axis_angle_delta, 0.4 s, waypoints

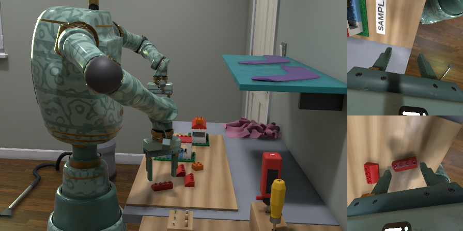R 335 -289 56, 1 0 -100, -89 -45 -1, 70. L 270 286 131, 0 1 -100, -100 2 0, 63. Base. Camera 432 -1426 551, -6 97 -25, 100 6 2

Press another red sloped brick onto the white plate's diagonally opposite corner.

right position: 0.0 0.0 -2.8; rotation: 0.77 -0.49 -0.42 0.1
left position: 0.0 0.0 0.0
base: 0.0 0.0 0.0
